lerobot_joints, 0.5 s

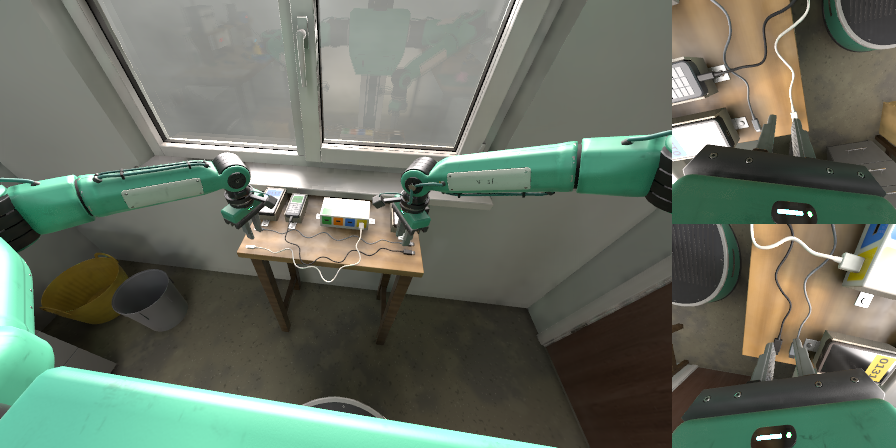R joints 104 25 -122 93 -78 64 -51, 610 -122 801, 0 -1 -100, 92 39 -1, 27. L joints 85 56 -96 103 84 -80 115, 576 313 801, 2 0 -100, -92 38 -2, 23. Torso joints 534. Base. Head 7 46. Camera 135 11 1326, 69 9 -72, 13 -99 0
{"right_j1.pos": 103.6, "right_j2.pos": 25.4, "right_j3.pos": -121.8, "right_j4.pos": 93.3, "right_j5.pos": -78.1, "right_j6.pos": 64.3, "right_j7.pos": -51.4, "right_grip.pos": 24, "left_j1.pos": 85.4, "left_j2.pos": 56.0, "left_j3.pos": -96.3, "left_j4.pos": 103.3, "left_j5.pos": 84.3, "left_j6.pos": -79.8, "left_j7.pos": 115.4, "left_grip.pos": 21, "t1.pos": 534.3, "forward.pos": 0.0, "left.pos": 0.0, "turn_left.pos": 0.0, "pan.pos": 7.5, "tilt.pos": 45.8}

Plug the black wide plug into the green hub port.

{"right_j1.pos": 102.7, "right_j2.pos": 28.3, "right_j3.pos": -124.7, "right_j4.pos": 95.6, "right_j5.pos": -80.2, "right_j6.pos": 61.2, "right_j7.pos": -29.0, "right_grip.pos": 24, "left_j1.pos": 81.8, "left_j2.pos": 59.0, "left_j3.pos": -96.0, "left_j4.pos": 105.1, "left_j5.pos": 81.8, "left_j6.pos": -77.9, "left_j7.pos": 137.2, "left_grip.pos": 21, "t1.pos": 533.9, "forward.pos": 0.1, "left.pos": 0.0, "turn_left.pos": 0.0, "pan.pos": 7.4, "tilt.pos": 45.8}
